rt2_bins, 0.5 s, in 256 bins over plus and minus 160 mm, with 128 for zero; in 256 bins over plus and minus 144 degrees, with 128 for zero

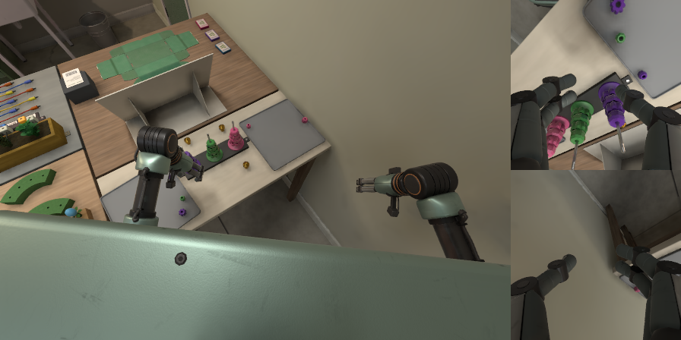R 401 -340 171, 30 0 -95, -1 100 0, 48, tips 0 -33 146, 12 32 146, -12 32 147. L 394 266 150, 9 0 -100, 3 100 0, 48, tips 0 33 146, 12 -32 147, -12 -32 147. Base. Camera 114 6 815, 43 5 -90, 10 -99 0

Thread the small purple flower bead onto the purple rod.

0 128 128 128 128 128 128 157 128 128 128 128 128 128 128 128 128 61 152 71 128 126 128 159 128 128 128 128 128 128 128 128 128 128 128 128
